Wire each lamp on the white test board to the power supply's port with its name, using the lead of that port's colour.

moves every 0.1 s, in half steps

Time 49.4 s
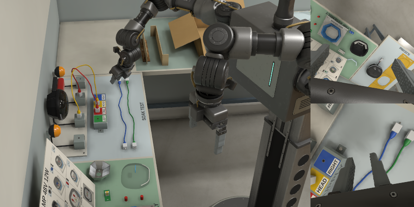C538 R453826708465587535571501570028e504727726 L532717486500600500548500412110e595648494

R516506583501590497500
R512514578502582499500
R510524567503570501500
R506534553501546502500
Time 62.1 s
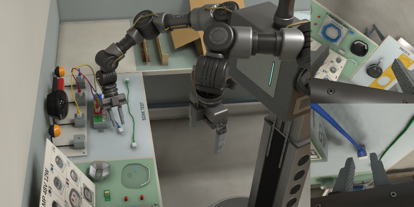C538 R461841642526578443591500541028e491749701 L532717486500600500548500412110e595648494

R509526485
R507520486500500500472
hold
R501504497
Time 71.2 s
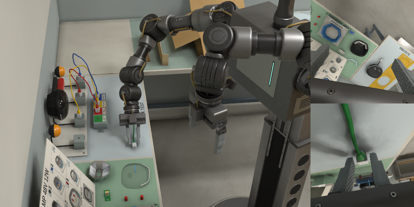C538 R478845616508571430599500511028e499756707 L532717486500600500548500412110e595648494

hold
R502502499
hold
hold
R502486499
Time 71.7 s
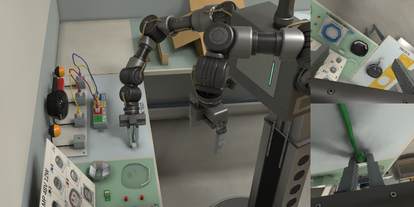C538 R478845616508571430599500511017e499757707 L532717486500600500548500412110e595648494

R500468500503500501500
R493442500506496501500
R486426500514488503500
R471422495533470507500e446432457
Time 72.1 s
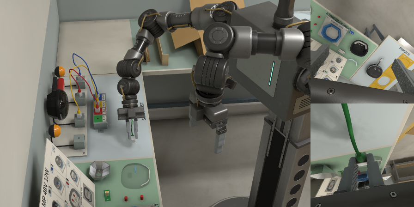C538 R477836616510574433599500514017e497751708 L532717486500600500548500412110e595648494

R455428496551452512500
R439440494562442519500
R431450497565440527500
R428460496564440537500
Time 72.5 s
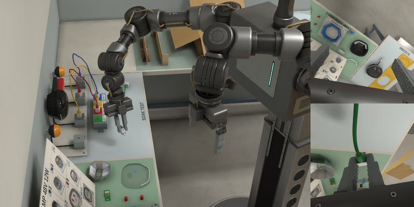C538 R465823615515595474586501552017e482737687 L532717486500600500548500412110e595648494

R426466500560438542500
R426474500555438548500e474438364
R423480500549438554500e486438383
R421488499544438560500
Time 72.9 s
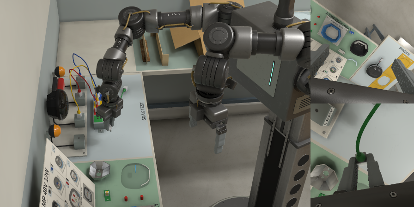C538 R450819615486599509557500582017e476725662 L532717486500600500548500412110e595647494

R419494500537438562500
R419504500531438566500
R420510502522440567500
R421522503514450558500
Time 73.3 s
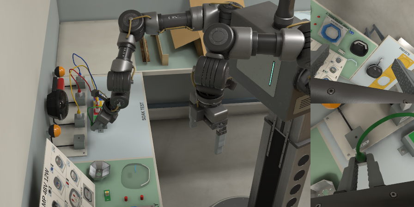C538 R435820615442581512520500598017e477724654 L532717486500600500548500412110e595647493

R422528505507462543500e502538529
R434528505505478526500e502536525
R448524505
R463518502
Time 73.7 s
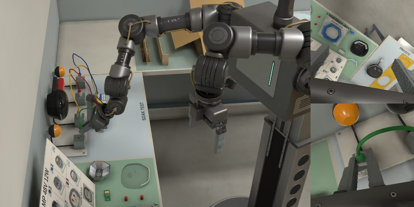C538 R423825615429571506507499600017e477730657 L532717486500600500548500412110e595648494

R475514502e502516506
R487506501
hold
hold
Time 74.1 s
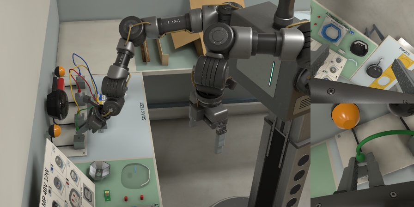C538 R420826616429571506507499600017e477732658 L532717486500600500548500412110e595648494

hold
hold
R502504499
R503510501
R503518501
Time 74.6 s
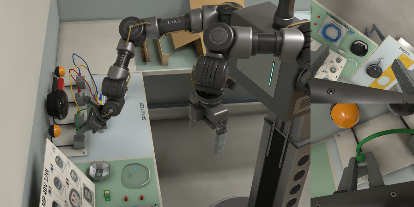C538 R421827616429571506507499600017e477733658 L532717486500600500548500412110e595648494

R503526501
R500532500
R500536500
R503536501
